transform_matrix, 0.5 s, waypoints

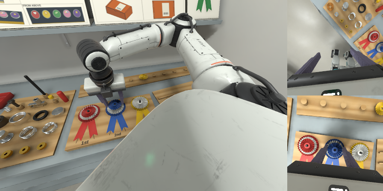R 415 -210 61, 19 -15 -97, -61 -79 0, 63. L 382 198 248, 0 0 -100, 30 -95 0, 128. Base. Head -52 46. Camera 120 -63 415, 43 -55 -72, -78 -62 0
right matrix: 0.771 -0.607 0.193 0.415 -0.590 -0.794 -0.145 -0.210 0.241 -0.002 -0.970 0.061; gripper: 0.063
left matrix: 0.953 0.303 -0.002 0.382 0.303 -0.953 -0.004 0.198 -0.003 0.003 -1.000 0.248; gripper: 0.128
base: 0.000 0.000 0.000
head: -0.902 0.801

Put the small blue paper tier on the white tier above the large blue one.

right matrix: 0.771 -0.609 0.187 0.416 -0.591 -0.793 -0.148 -0.209 0.239 0.003 -0.971 0.051; gripper: 0.059
left matrix: 0.953 0.303 -0.003 0.382 0.303 -0.953 -0.004 0.198 -0.004 0.003 -1.000 0.247
head: -0.901 0.800
